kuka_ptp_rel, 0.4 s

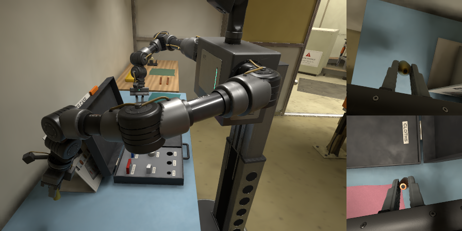R joints 94 71 -114 120 -56 4 51, 399 -365 133, 3 34 -94, 100 -7 1, 17. L joints 84 21 -96 58 -62 -8 113, 722 220 133, 33 -8 -94, -22 -98 0, 23. Torso joints 855. Base. Camera 458 786 697, -20 -86 -47, -98 21 3

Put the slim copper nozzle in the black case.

R: PTP_REL {A1 1.93, A2 -9.86, A3 -4.25, A4 13.23, A5 3.60, A6 -9.61, A7 14.59}
R: GRIP(0.5)
L: PTP_REL {A1 0.89, A2 0.19, A3 -0.50, A4 0.76, A5 -0.37, A6 0.45, A7 0.80}
L: GRIP(0.0)
SET_torso({t1 -6.6})
